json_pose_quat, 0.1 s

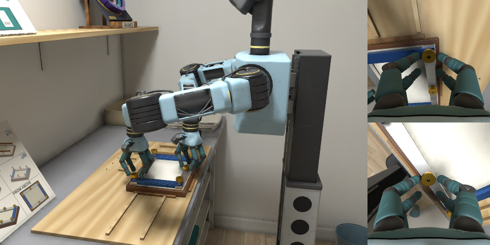R 281 -21 887, 1 0 -100, 85 -53 1, 31, tips 18 -23 131, 19 24 131, -19 23 131, -19 -23 131. L 449 90 892, 0 0 -100, 99 -12 0, 32, tips 19 24 131, 19 -24 131, -19 -24 131, -19 23 131. Base. Camera 56 1143 1403, 20 -94 -29, -98 -21 0
{"right": {"position": [0.281, -0.021, 0.887], "rotation": [0.002, 0.876, 0.483, 0.003], "gripper": 0.031, "thumb": [0.018, -0.023, 0.131], "index": [0.019, 0.024, 0.131], "middle": [-0.019, 0.023, 0.131], "ring": [-0.019, -0.023, 0.131]}, "left": {"position": [0.449, 0.090, 0.892], "rotation": [0.002, -0.748, -0.664, 0.001], "gripper": 0.032, "thumb": [0.019, 0.024, 0.131], "index": [0.019, -0.024, 0.131], "middle": [-0.019, -0.024, 0.131], "ring": [-0.019, 0.023, 0.131]}, "base": [0.000, 0.000, 0.000]}

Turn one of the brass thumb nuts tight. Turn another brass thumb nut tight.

{"right": {"position": [0.291, -0.024, 0.887], "rotation": [0.001, 0.693, 0.721, 0.003], "thumb": [0.018, -0.024, 0.131]}, "left": {"position": [0.460, 0.092, 0.892], "rotation": [0.000, -0.516, -0.857, -0.003], "index": [0.019, -0.023, 0.131]}}
